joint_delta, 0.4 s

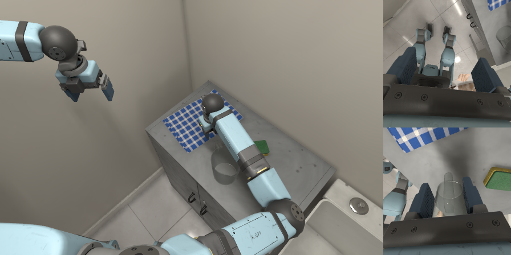R joints 31 49 -34 101 -123 100 2, 562 -410 1052, 0 0 -100, 47 -88 0, 50. L joints 125 6 -112 94 126 -73 76, 508 -60 1355, 0 0 -100, 0 -100 0, 94. Torso joints 484. Camera 78 -403 1839, 54 9 -84, 4 -100 -8

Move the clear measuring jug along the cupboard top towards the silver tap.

R489493506495489495554500
